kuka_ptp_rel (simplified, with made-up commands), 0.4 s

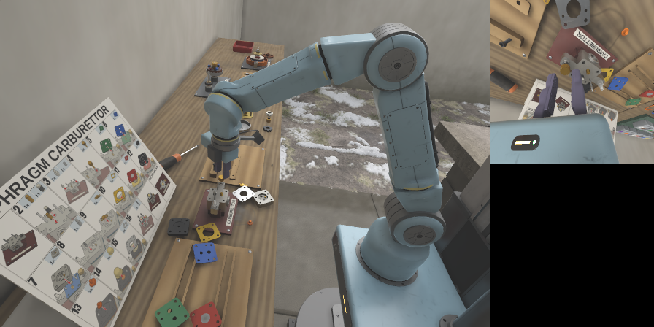R joints 5 22 1 100 -20 68 -70, 539 -34 109, -1 -1 -100, -74 67 0, 23. Torso joints 431. Camera 453 536 579, 5 -80 -60, -99 -12 8

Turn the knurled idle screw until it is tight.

PTP_REL {A1 0.47, A2 0.96, A3 0.42, A4 1.36, A5 0.59, A6 -2.71, A7 -2.15}
